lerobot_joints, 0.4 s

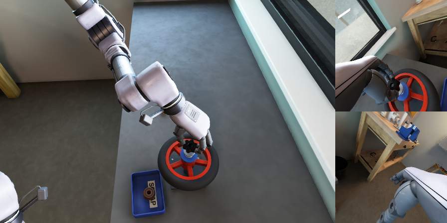R joints 52 -21 8 138 31 -137, 619 68 81, 0 0 -100, 100 0 0, 96, tips 15 -12 123, 26 105 124, 5 106 125, -16 106 122, -40 102 103. L joints 8 26 88 -1 -71 48, 504 512 186, 0 0 -100, -70 -72 0, 29, tips 14 -24 124, 22 -69 125, 5 -69 125, -12 -43 56, -28 -40 51. Torso joints 644. Base. Camera 789 349 735, -60 20 -77, 34 94 -1
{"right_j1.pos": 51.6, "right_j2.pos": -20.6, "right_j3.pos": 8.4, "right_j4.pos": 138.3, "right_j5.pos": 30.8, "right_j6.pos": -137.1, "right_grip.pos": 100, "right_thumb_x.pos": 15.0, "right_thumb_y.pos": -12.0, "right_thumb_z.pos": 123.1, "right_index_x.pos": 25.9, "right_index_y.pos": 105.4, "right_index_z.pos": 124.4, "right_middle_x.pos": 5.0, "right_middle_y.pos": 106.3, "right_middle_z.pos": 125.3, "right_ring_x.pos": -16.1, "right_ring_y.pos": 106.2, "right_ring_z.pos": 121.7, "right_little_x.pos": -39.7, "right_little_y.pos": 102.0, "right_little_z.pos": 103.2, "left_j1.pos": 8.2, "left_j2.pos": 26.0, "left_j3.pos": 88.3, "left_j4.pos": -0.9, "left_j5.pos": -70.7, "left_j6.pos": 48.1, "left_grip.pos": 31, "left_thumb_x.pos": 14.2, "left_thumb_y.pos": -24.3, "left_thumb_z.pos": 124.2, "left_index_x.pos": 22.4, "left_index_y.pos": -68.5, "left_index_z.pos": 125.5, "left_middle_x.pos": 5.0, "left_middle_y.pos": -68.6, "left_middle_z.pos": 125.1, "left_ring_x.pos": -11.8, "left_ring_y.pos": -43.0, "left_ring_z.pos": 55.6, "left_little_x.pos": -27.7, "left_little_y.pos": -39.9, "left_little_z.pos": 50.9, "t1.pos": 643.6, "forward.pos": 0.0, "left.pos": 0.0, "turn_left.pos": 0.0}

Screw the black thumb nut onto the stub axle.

{"right_j1.pos": 51.8, "right_j2.pos": -20.6, "right_j3.pos": 7.9, "right_j4.pos": 138.1, "right_j5.pos": 30.6, "right_j6.pos": -136.8, "right_grip.pos": 100, "right_thumb_x.pos": 15.0, "right_thumb_y.pos": -12.0, "right_thumb_z.pos": 123.1, "right_index_x.pos": 25.9, "right_index_y.pos": 105.4, "right_index_z.pos": 124.4, "right_middle_x.pos": 5.0, "right_middle_y.pos": 106.3, "right_middle_z.pos": 125.3, "right_ring_x.pos": -16.1, "right_ring_y.pos": 106.2, "right_ring_z.pos": 121.8, "right_little_x.pos": -39.7, "right_little_y.pos": 102.0, "right_little_z.pos": 103.2, "left_j1.pos": 6.5, "left_j2.pos": 27.2, "left_j3.pos": 88.0, "left_j4.pos": 2.9, "left_j5.pos": -66.1, "left_j6.pos": 42.6, "left_grip.pos": 15, "left_thumb_x.pos": 17.2, "left_thumb_y.pos": -51.8, "left_thumb_z.pos": 115.2, "left_index_x.pos": 21.4, "left_index_y.pos": -52.5, "left_index_z.pos": 120.6, "left_middle_x.pos": 5.0, "left_middle_y.pos": -55.4, "left_middle_z.pos": 120.1, "left_ring_x.pos": -11.6, "left_ring_y.pos": -42.5, "left_ring_z.pos": 55.8, "left_little_x.pos": -27.3, "left_little_y.pos": -39.5, "left_little_z.pos": 51.1, "t1.pos": 643.7, "forward.pos": 0.0, "left.pos": 0.1, "turn_left.pos": 0.0}
